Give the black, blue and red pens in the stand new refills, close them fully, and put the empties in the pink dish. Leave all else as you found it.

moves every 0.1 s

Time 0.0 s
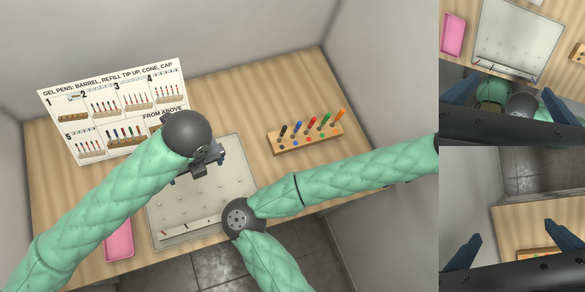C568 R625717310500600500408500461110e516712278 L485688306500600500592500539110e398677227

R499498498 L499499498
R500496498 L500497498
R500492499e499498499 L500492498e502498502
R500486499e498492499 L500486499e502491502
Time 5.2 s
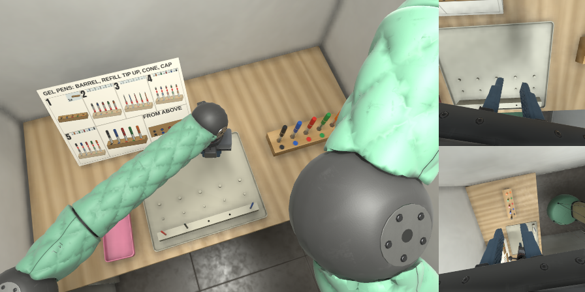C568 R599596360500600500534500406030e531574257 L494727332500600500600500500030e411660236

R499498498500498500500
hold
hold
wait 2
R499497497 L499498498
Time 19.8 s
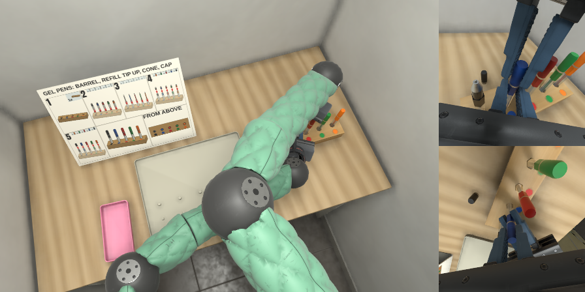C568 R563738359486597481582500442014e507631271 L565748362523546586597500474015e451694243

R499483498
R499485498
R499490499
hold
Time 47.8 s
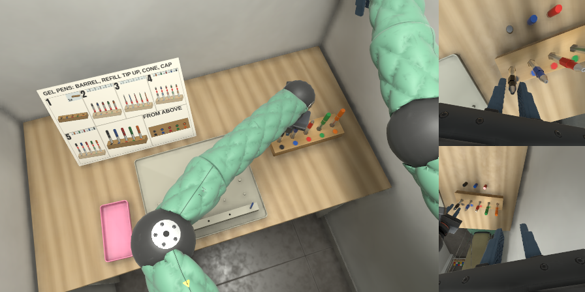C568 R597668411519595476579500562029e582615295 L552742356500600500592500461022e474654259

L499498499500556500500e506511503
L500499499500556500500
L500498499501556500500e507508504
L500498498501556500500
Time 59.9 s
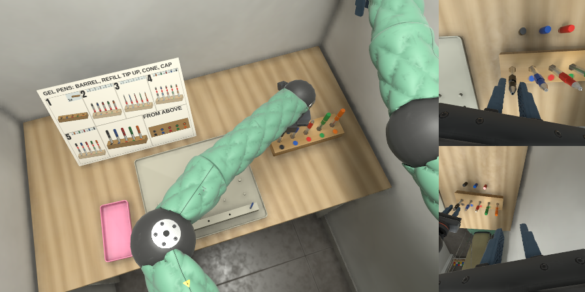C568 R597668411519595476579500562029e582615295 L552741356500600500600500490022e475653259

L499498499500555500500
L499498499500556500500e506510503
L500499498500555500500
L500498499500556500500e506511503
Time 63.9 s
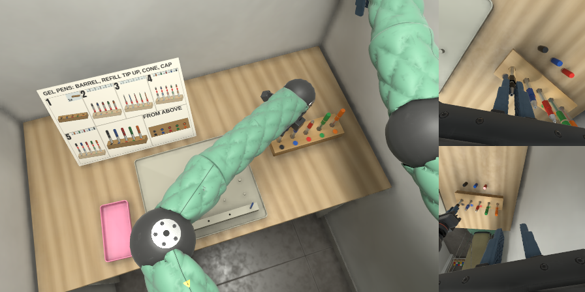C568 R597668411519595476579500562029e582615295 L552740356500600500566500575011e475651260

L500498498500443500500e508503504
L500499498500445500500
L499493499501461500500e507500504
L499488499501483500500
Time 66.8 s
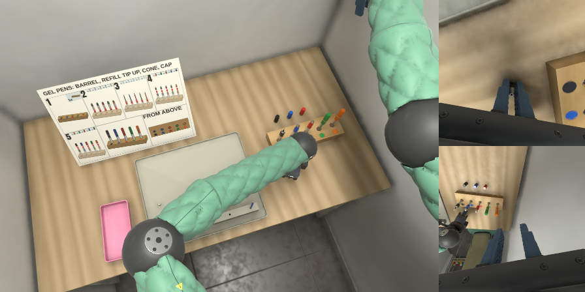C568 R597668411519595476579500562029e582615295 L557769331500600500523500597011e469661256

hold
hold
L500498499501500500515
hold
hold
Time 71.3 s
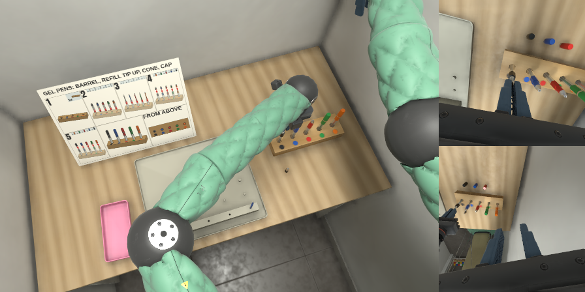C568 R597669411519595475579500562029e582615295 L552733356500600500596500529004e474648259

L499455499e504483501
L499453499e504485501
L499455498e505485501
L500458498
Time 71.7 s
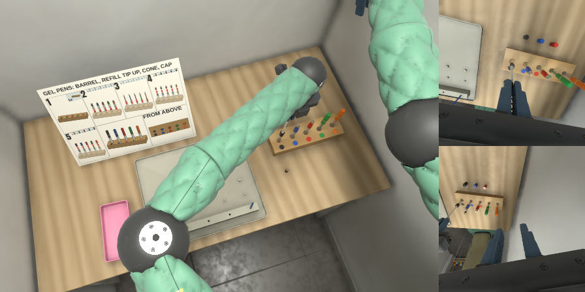C568 R597668411519595476579500562029e582615295 L551715356500600500596500529004e473638258

L500465499
L500475499
L500488498
hold
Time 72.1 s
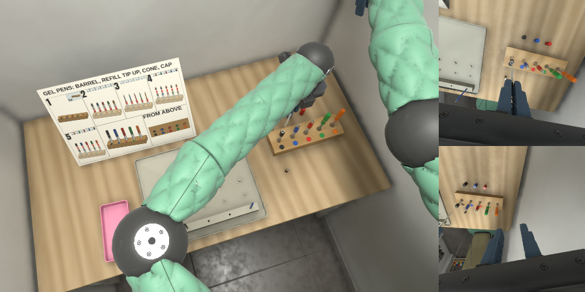C568 R597668411519595476579500562029e582616295 L552704356500600500596500529004e473633257

hold
L492499495
L482499491498501499500
L468499484496501499500e483507491
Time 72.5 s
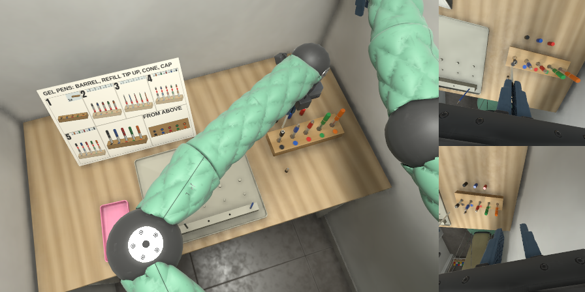C568 R597669411519595475579500562029e582616295 L548704355501600499596500529004e470633255

L457500478495501498500e475507486
L448501474494501498500e469510481
L443502472493501498500e468513479
L444502472492500498500e470514478
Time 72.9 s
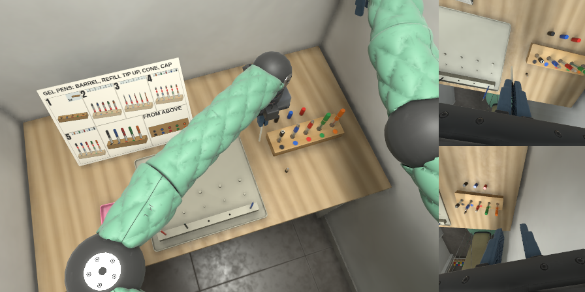C568 R597668411519595476579500562029e582615295 L527706345503599490596500527004e455634245

L444502472492500498500e472512478
L443503472492501498500e474511478
L445504472492501498500e477512479
L443505471492501498500e478512479
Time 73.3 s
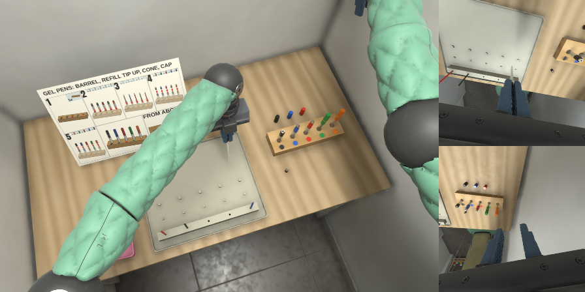C568 R597668411519595476579500562029e582615295 L502707334506598479596500526004e440636232

L445505471492501498500e481512481
L446506472492501499500e483514482
L447508472492501499500e485514483
L446509470492501498500e486513484
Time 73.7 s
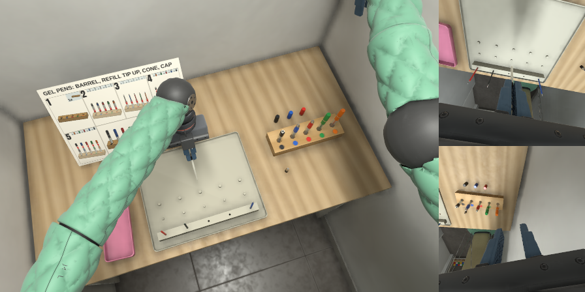C568 R596668411519595476579500562029e582615295 L477711322509594468597500525004e429640220

L448510470492501498500e487513483
L447513469492501498500e489513486
L450515469492501499500e491515488
L451516468492501499500e492515489
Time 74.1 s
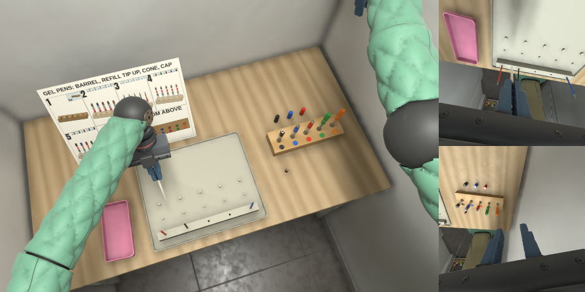C568 R596668411519595476579500562029e582616295 L454717309511590457597499524004e421643209

L452518468492501499500e493515489
L452520467492501499500e494516490
L453522466492501498500e495516491
L460523468493501498500
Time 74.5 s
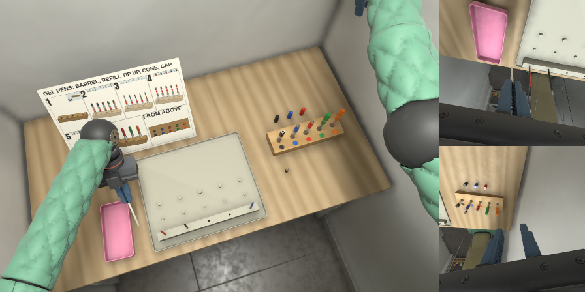C568 R596668411519595476579500562029e582616295 L433726296513584447597499523004e416648201

L464522470494501499500
L474517478495501500500
L484510485
L494503493498500500500
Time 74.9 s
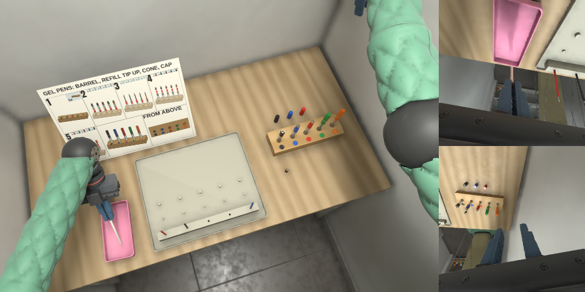C568 R596668411519595476579500562029e583616296 L420734286513579441598500522004e414652196

L499499497499500500500
hold
hold
hold
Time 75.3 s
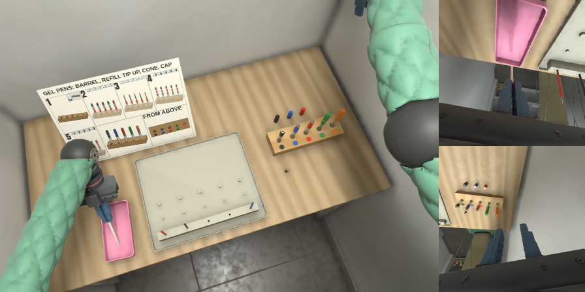C568 R597668411519595476579500562029e583616296 L420735285514579440598500522004e414652195

hold
L502498500
L503498501
hold
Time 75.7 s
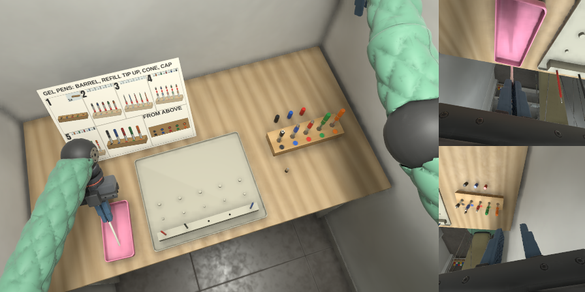C568 R596668411519595476579500562029e583616296 L420735286514579440598500522004e414652196

hold
hold
L503506496500501500509
L505514494e505509511
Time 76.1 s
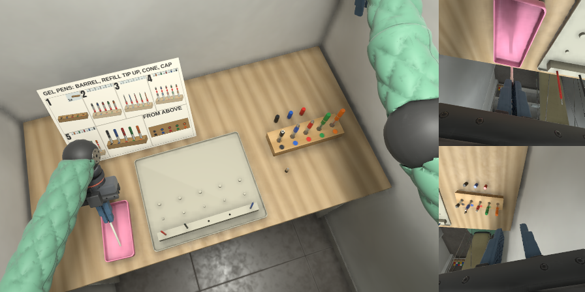C568 R597668411519595476579500562029e583616296 L421737285513579440598500521004e414653196

L505522494501501501500e505512511
Re514512512 L504524498e506515513
L502524503504500501500e506517512
L499520510508500502500e506513513
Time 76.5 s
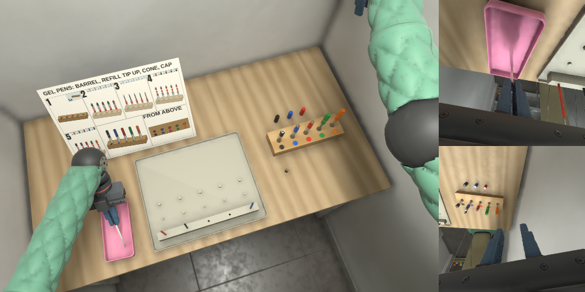C568 R597668411519595476579500562029e583615296 L421748286512581443598500521005e414656196

L498519513512500503500
L498517515514500503500
L498519513515500503500
L498519512515500503500
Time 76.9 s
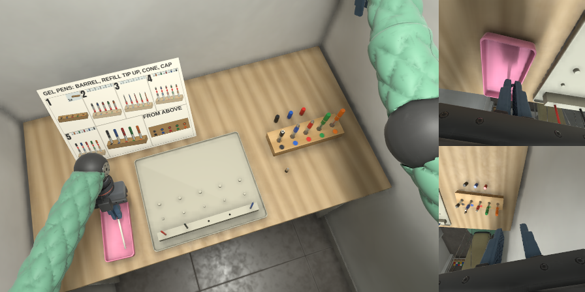C568 R596668411519595476579500562029e583615295 L420756292508591460598500520005e413659194

L499522509515500503509
L500521506514500503500
L500518503512500503500e500508499
L500513501509500502500e501506501
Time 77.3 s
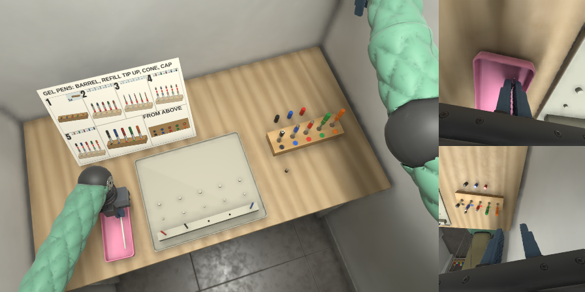C568 R596668411519595476579500562029e583615296 L419765294505597478598500520005e411662189

L501506500505500501500e502507504
Le503509507
hold
hold
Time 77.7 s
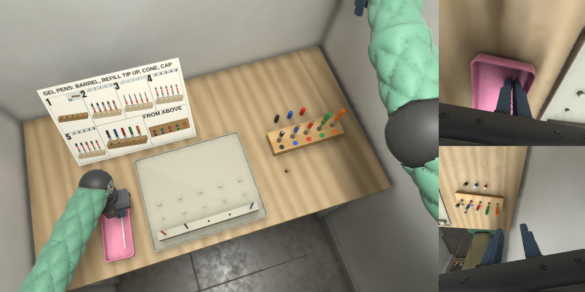C568 R597668411519595476579500562029e583615296 L419767294504598481598500520005e410663187

hold
hold
L502498499500500501514
L502498500500500501505
L501498500
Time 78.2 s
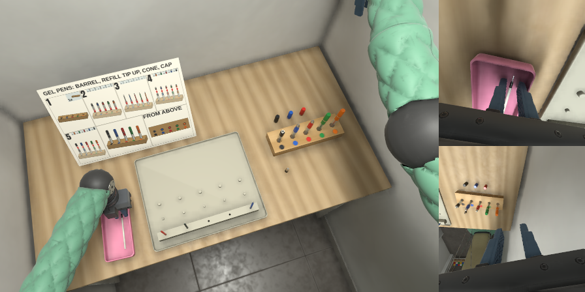C568 R596668411519595476579500562029e583615296 L420767294504598481598500520010e410662187

hold
hold
hold
L501494499502500500500
L501488500504500501500
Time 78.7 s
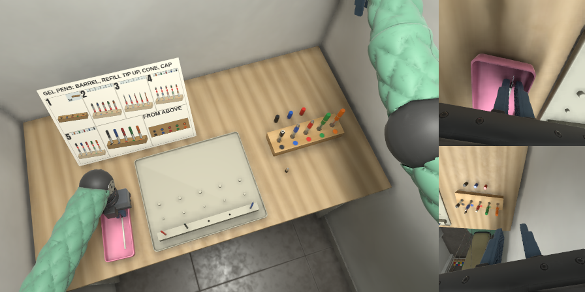C568 R596668411519595476579500562029e583615296 L419766294504598481598500520010e410662186

L501479501506500501500
L501471502509500502500
L502467503510500502512
L504470503510499502500e497493491
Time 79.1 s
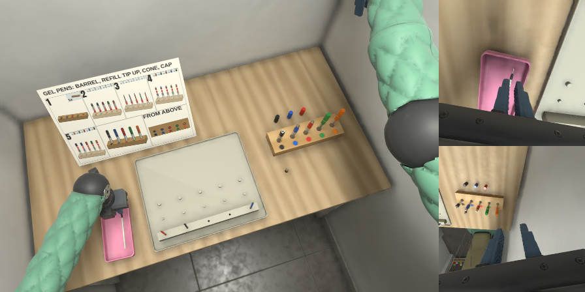C568 R597668411519595476579500562029e583615296 L419756296502600493598500520010e407659178

L513474505507498502500e500493501
L525479508503496501500e503495511
L539480510501494500500e506497519
L549479509500492500500e506496523
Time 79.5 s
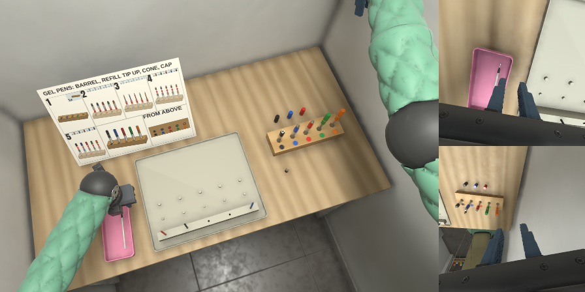C568 R597668411519595476579500562029e583616296 L429747299500600500597500526022e407655178

L554476504500491500500e507495523
L557475497500490500500e506496519
L555475489500490500500e504494512
L554477480500490500500e502493506
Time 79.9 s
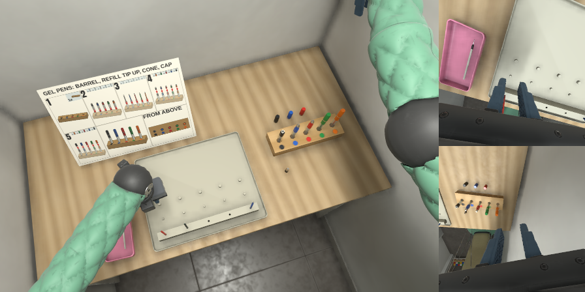C568 R596668411519595476579500562029e583615296 L452737298499600501592500539022e408650182

L548480474500490499500e501495502
L542482470500491499500
L533487472499493499500
L522491479499495500500
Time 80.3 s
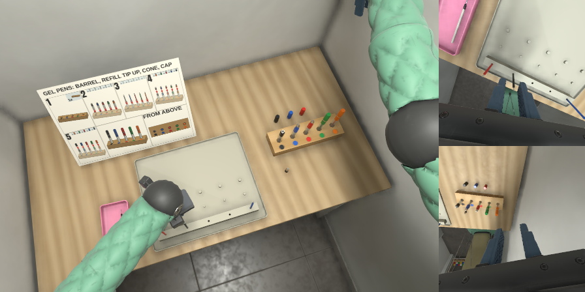C568 R597668411519595476579500562029e583616296 L470730286500600501586500551022e407648178

L512495487
hold
hold
hold
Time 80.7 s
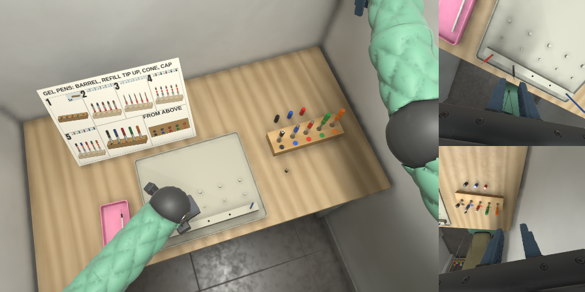C568 R597668411519595476579500562029e583616296 L472729283500600500585500553022e407647177

hold
L504504499
L506512500
L505519500e503509512
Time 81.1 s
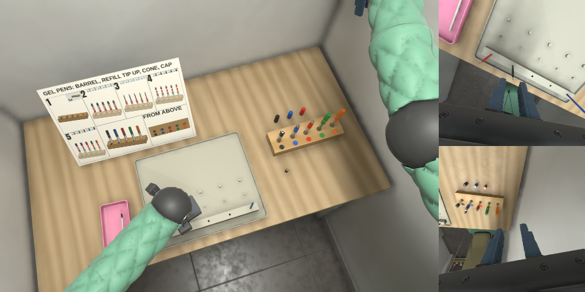C568 R597668411519595476579500562029e583616296 L473732283500600500585500553022e407649178

L503523500e502510510
L501521500e502509509
L501516499
L502508499
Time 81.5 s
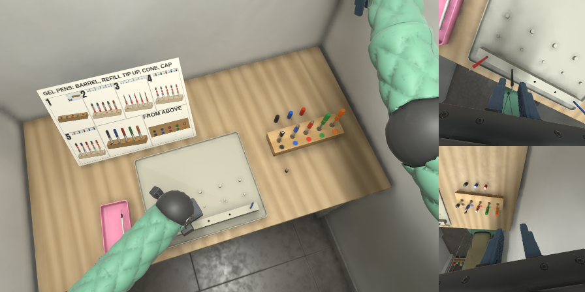C568 R596668411519595476579500562029e583615296 L474741283500600500585500553022e408651180

hold
hold
L501498499500500500478
hold
hold
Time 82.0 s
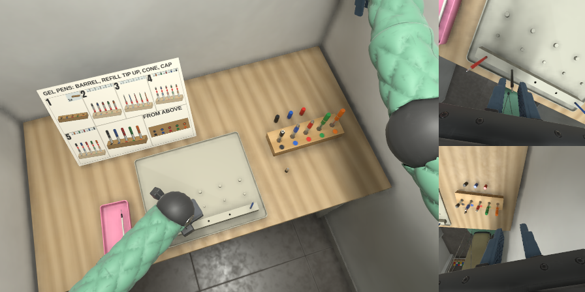C568 R597668411519595476579500562029e583615296 L474742283500600500585500553022e408652180

hold
hold
hold
hold
hold
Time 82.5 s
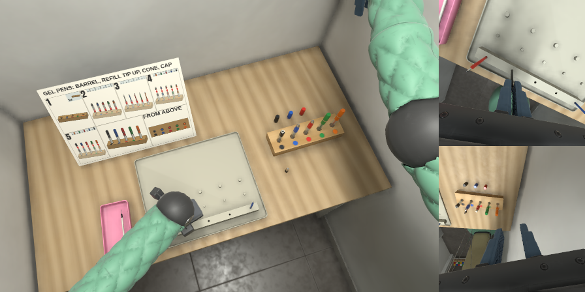C568 R597668411519595476579500562029e583615296 L474742283500600500585500553004e408652180

L501497500
L501489500
L502480499
L502472499
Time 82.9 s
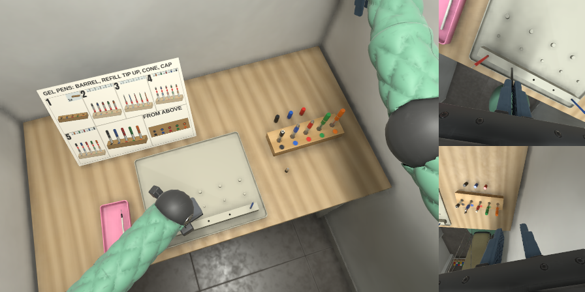C568 R596668411519595476579500562029e583615296 L474737283500600500585500553004e407650179

L501468499
L501470499
L501475500e501492503
L501486500e502496506
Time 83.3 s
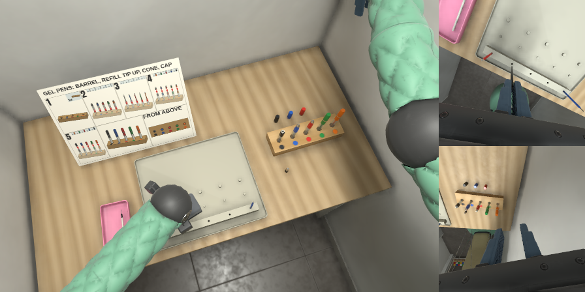C568 R597668411519595476579500562029e583615296 L474726283500600500585500553004e407646178

Le502498506
hold
hold
L507495504500499500500
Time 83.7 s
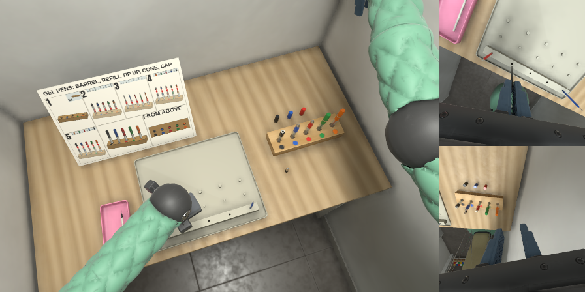C568 R597668411519595476579500562029e583616296 L474725283500600500585500553004e407645178

L513492511500498500500
L522488521500498500500
L531484530500497500500
L538481536500496500500e521493552
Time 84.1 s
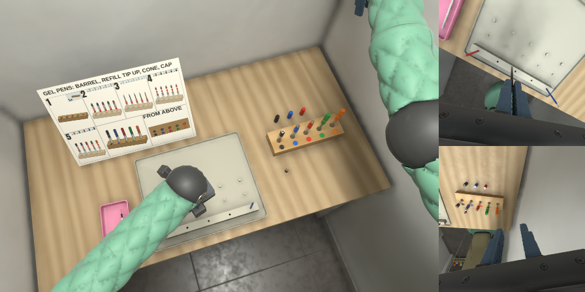C568 R597668411519595476579500562029e583616296 L484720293500600500583500556004e411643189

L540480538500495500500e524492553
L542479540501495500500e528493555
L542480540501495500500e530494553
L542481539501495500500
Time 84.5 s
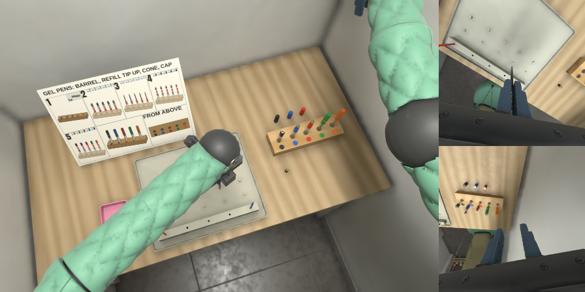C568 R597668411519595476579500562029e583615296 L502712311500600500578500563004e422638210

L543482539501495500500
L543483539500495500500
L544483540500495500500e540498549
L544484540501495500500e543497548
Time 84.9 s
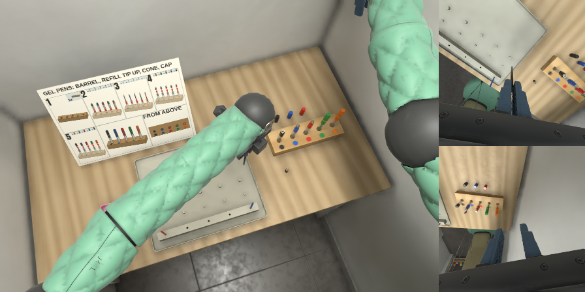C568 R597668411519595476579500562029e583615295 L520705328500600499573500568004e437636229

L544484540501494500500e545497545
L544486539501494500500e547502544
L545487539501494500500e550503543
L542489536501494500500e549502538
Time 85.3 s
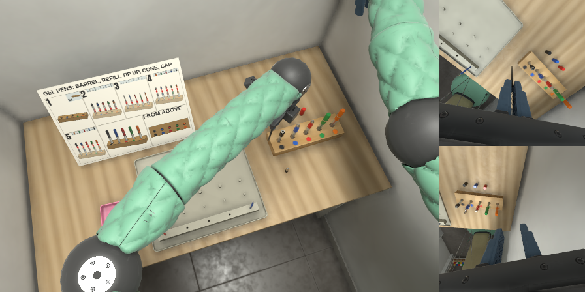C568 R597668411519595476579500562029e582615295 L539700345500600500566500575004e456633246

L539491533501495500500
L530494527501496500500
L521499519501497500500
L511506509
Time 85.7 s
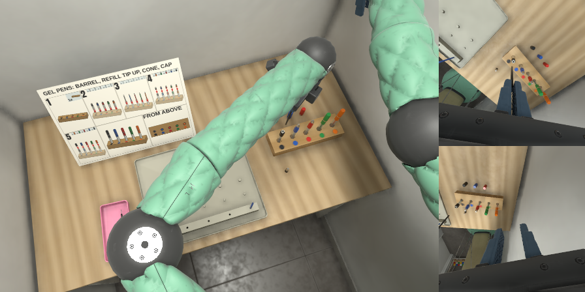C568 R597669411519595476579500562029e582615295 L551699356500600500562500578004e471633256

L505510503
L501507500500500500500
hold
hold
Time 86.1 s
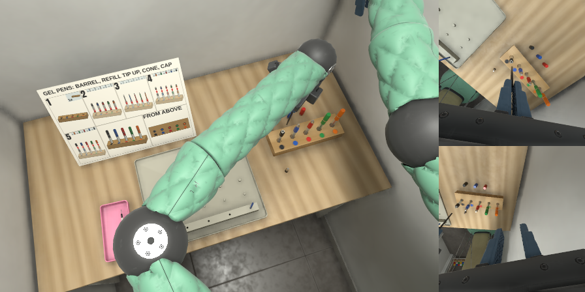C568 R597668411519595476579500562029e582615295 L552702356500600500562500578004e473635257

hold
hold
L499498498
L498499497
L498499497
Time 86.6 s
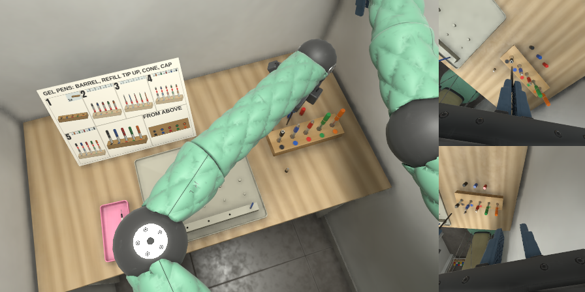C568 R597668411519595476579500562029e582615295 L552702356500600500562500578004e472635257

hold
hold
hold
L500504499
L500511499
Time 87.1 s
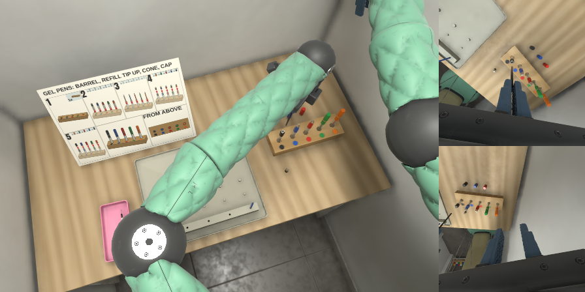C568 R597668411519595476579500562029e582615295 L552703356500600500562500578004e472636257

L499517499e507513506
L499518499e507514506
L500516499
L500513498
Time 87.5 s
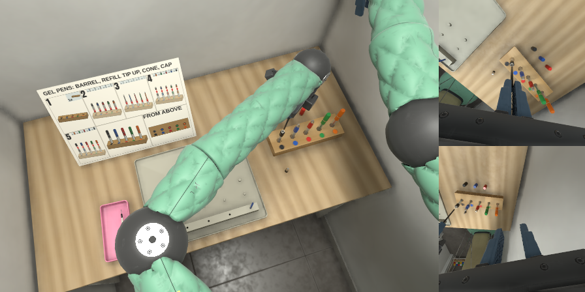C568 R597669411519595476579500562029e582615295 L552711356500600500562500578004e473639257

L500509498
L499506498
L500504499
L500503499
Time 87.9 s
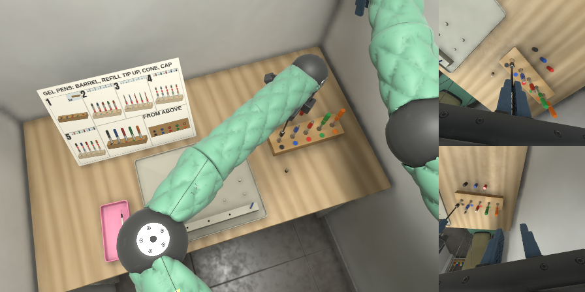C568 R597668411519595476579500562029e582615295 L552715356500600500562500578004e472641258

L500502499
hold
hold
hold
L500506498
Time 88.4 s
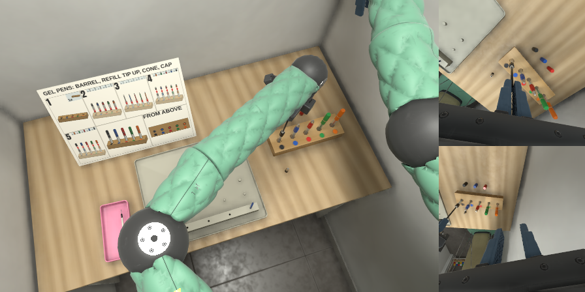C568 R597668411519595476579500562029e582615295 L552716356500600500562500578004e473642258

L500514498
L500523498e507518505
L499527499
L500528499
